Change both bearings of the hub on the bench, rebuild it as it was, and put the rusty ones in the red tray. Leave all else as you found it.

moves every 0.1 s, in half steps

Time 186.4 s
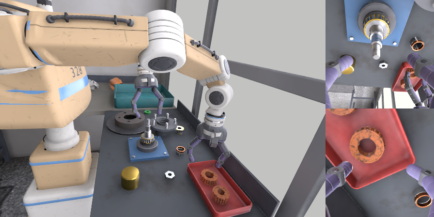C522 R542593365500600500402500519072t500455645i500544646e498502338 L491567401514595473590499543073t500545646i500456647e462491469

R454496563500434500500 L471490600519514509500
R453496566500432500500 L471500606520514511500e487474548
R453496566500432500500 L470506605522514510500e484468538
R453498566500432500500 L468510605523514508500e483472536
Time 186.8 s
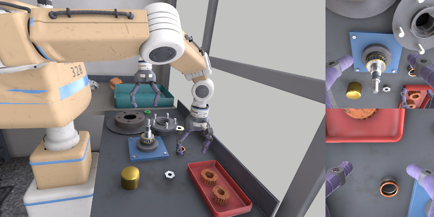C522 R533593378500600500404500471072t500455645i500544646e497499343 L485568423506599486594499534073t500545646i500456647e460485479

R457498560500436500500e493502540 L468510599523514508500e483474534
R462498555500442500500 L472510589521512506500e483474528
R469498542501456502500 L479506571516510506500e487480518
R479496527502470501500 L485504548510506505500e493492512
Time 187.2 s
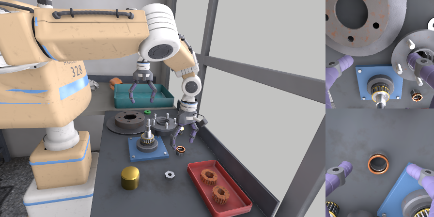C522 R527593389500600499422499438072t500455645i500544646e495498350 L480570440501600498596499526073t500545646i500456647e456480485

R489496512502484499500 L490500524505504503500
R495498504
L498498499502500499500
hold
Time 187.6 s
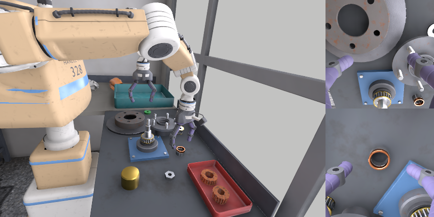C522 R526593390500600500425500434072t500455645i500544646e495498351 L479570442500600500597500525073t500545646i500456647e456480487

hold
hold
L498498499
R499496496 L497498497
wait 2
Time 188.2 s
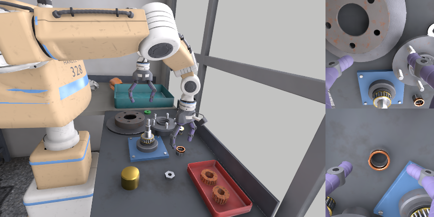C522 R526593390500600500424500434072t500455645i500544646e495497350 L479570442500600500597500525073t500545646i500456647e456480486

R498498499
hold
Rt500511500i500489500
R496502499t500509500i500488499
R496504501t500504500i500496500
R496508501t500501500i500498500
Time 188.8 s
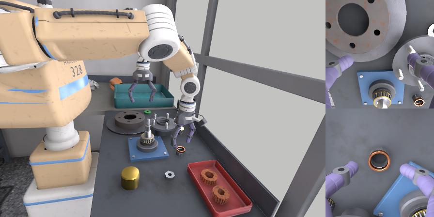C522 R526594390500600500424500434056t500463646i500536646e495498351 L479570442500600500597500525073t500545646i500456647e456480486

R496508501t500514498i500481497
R496512501t500504500i500497500
R496512501t500511498i500484497
R496514499t500495501i500507501
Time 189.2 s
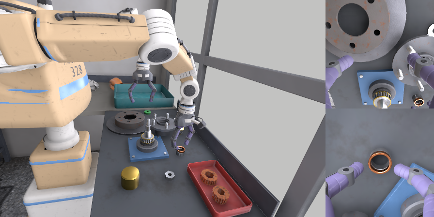C522 R526597390500600500425500434036t500472644i500525645e495500352 L479570442500600500597500525073t500545646i500456647e456480486

R498514499t500496501i500506501
R498514499i500509502
R498512499
R498512499
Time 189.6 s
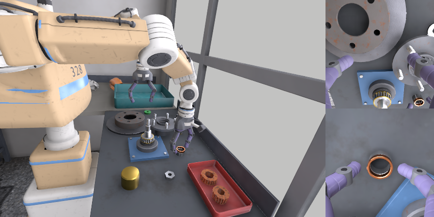C522 R526600390500600500424500434049t500467646i500532646e495503352 L479570442500600500597500525073t500545646i500456647e456480486

R498512499
R498510499e499522504
R496508499e501522504
R496506499
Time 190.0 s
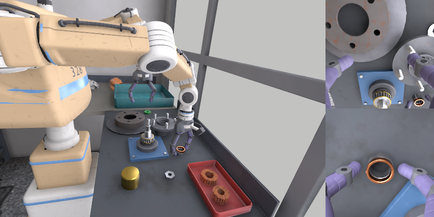C522 R526603390500600500424500434049t500467646i500533647e495506352 L479570442500600500597500525073t500545646i500456647e456480486

R498502499
hold
hold
R497496497t500505500i500495500
hold
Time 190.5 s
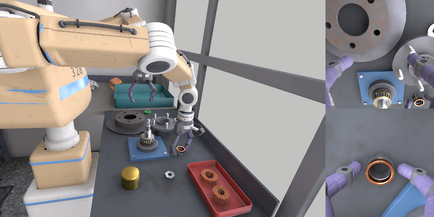C522 R526603390500600500424500434046t500469646i500531647e495506352 L479570442500600500597500525073t500545646i500456647e456480486

Ri500495500
Rt500505500i500495500
Rt500505500i500495500
Ri500495500
